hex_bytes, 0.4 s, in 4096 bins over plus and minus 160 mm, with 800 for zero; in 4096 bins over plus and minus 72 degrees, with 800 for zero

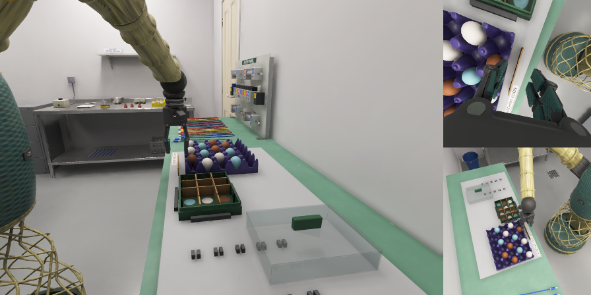R -162 248 803, 0 100 0, -99 0 -16, 50. Base. Camera 355, 0 30 95, 100 0 0

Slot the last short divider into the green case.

80E7FF8AA800800800E49800800800
